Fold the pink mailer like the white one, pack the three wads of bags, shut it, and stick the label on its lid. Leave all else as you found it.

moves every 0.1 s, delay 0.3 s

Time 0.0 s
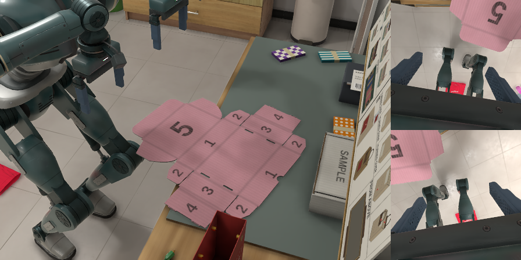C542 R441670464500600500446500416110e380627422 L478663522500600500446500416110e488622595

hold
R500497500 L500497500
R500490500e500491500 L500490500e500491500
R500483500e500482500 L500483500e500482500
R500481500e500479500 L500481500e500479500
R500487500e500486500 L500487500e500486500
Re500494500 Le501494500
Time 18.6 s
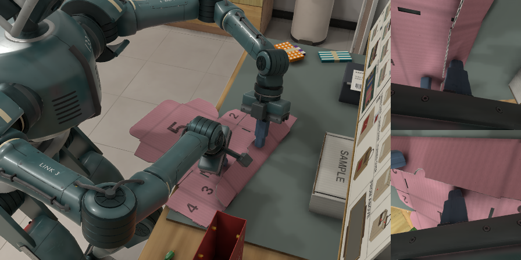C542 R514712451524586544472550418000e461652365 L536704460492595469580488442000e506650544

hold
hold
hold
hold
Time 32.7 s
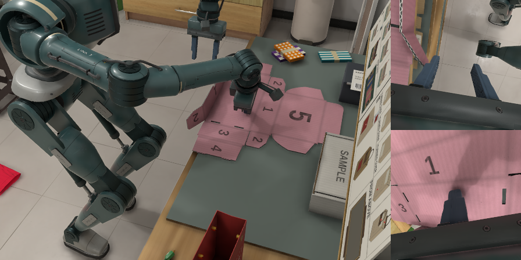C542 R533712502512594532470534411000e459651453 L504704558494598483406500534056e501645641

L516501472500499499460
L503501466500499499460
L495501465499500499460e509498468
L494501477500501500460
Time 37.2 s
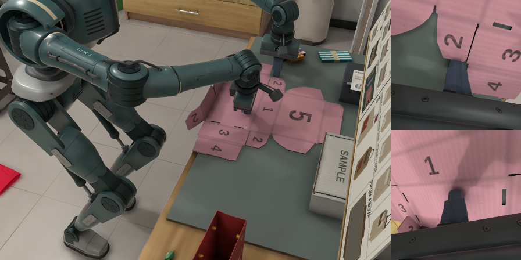C542 R533712502512594532470534411000e459652453 L559712547500600500406500533000e510649604

R500515500 L499502492
R500516500 L498501491
L498500490
L498499490
L498496489
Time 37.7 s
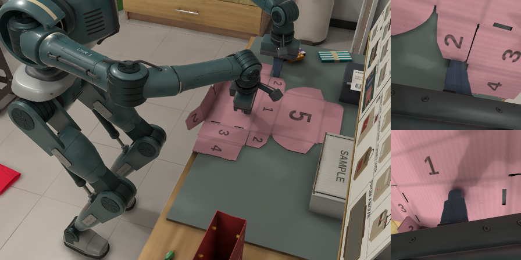C542 R533712502512594532470534411000e459652453 L559712547501600501406500533000e510649603

L498494489
L497492488
R500516500500500501500 L497491487
L496490486
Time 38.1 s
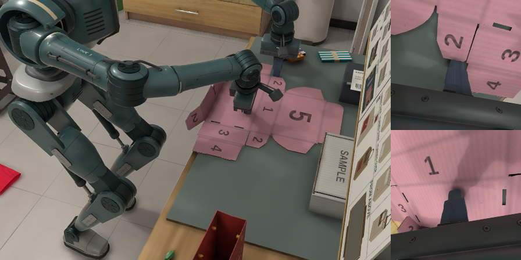C542 R533712502512594532470534411000e459652453 L559711547501600502405500533000e510648603

L496490484
L494490478495501502500
L492491473492501504500
L491494473491501504500
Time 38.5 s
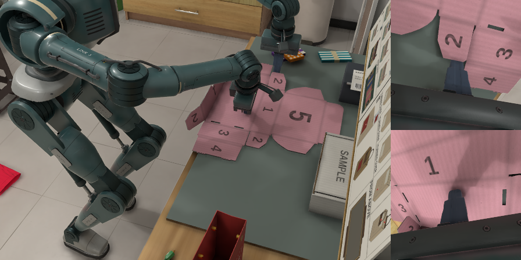C542 R533712502512594532470534411000e459652453 L559706546501600502405500532000e510646602

L493496476491500503500
L493499476491500503500
L493504477492500503500
L494511479492500504500
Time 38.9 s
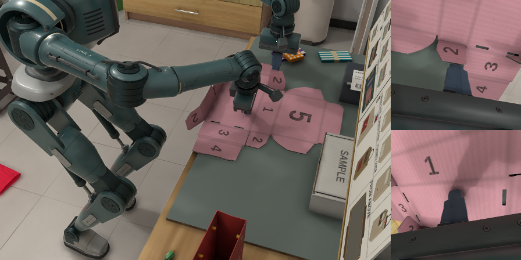C542 R533712502512594533470535411000e459652453 L555701536497600492406500534000e510645599

L495516481492500503500
L497519485495500502500e499510495
L498519490e499507493
L500515495e499505495
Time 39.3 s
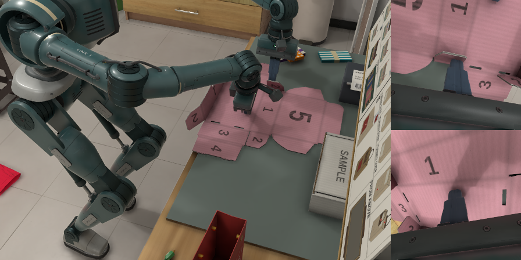C542 R533712502512594533470535411000e459652453 L552703527493598480406500534000e510648598

L501510498e499503499
L501506500
L501506500
L501507500
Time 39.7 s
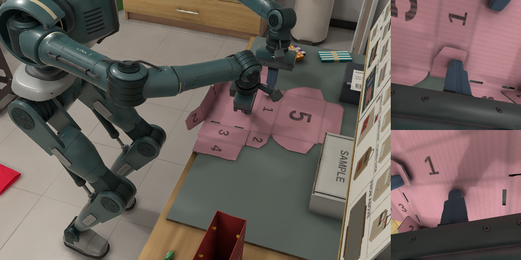C542 R533712502512594533470535411000e459651453 L551709524492597477406500534000e510652596

L501508500
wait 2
L502484505
R500517500 L502462513
L503457527505500498500
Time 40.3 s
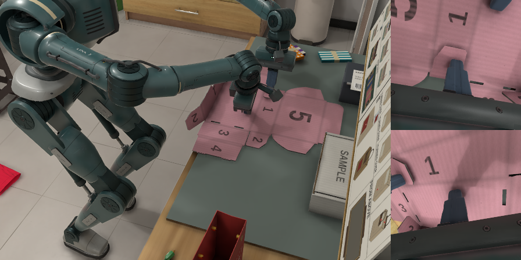C542 R533712502512594533470535411000e459651453 L551710524492597477406501533000e510652596

L503471541511500497500e501474524
L504488550515500496500
L504501556516500495500
L503517556511500497500
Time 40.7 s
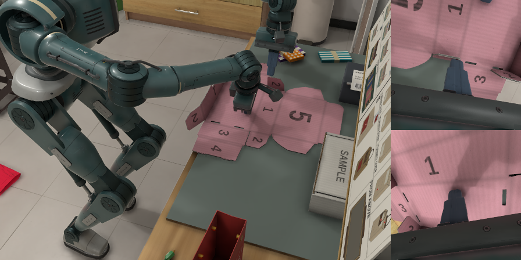C542 R533712502512594533470535411000e459652453 L551696532494598482406501534000e510646601

L502528552
L502534549
L501534545e491512535
L501525528e494506522
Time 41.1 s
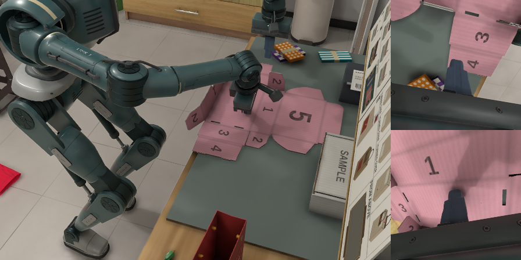C542 R533712502512594533470535411000e459652453 L552698555500600499406500533000e510641615

L501513510
L502507500
L502507499
L502508499
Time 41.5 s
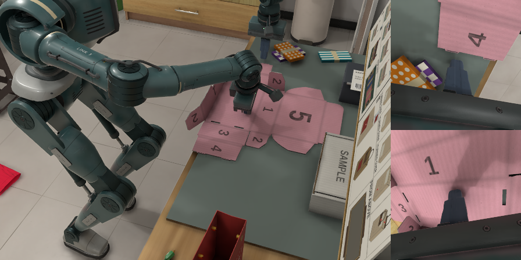C542 R533712502512594533470535411000e459651453 L551709570500600499406500533000e506646629

L501508499
L500506496
L499503493
L498503490
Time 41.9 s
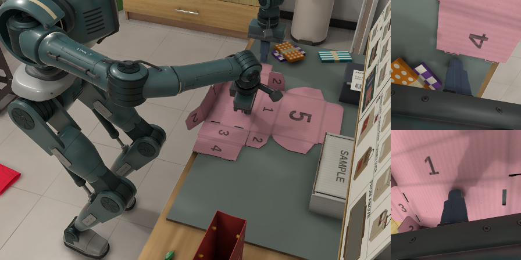C542 R533712502512594533470535411000e459651453 L552711570500600500406500533000e507647629

L498503490
hold
hold
L499502493
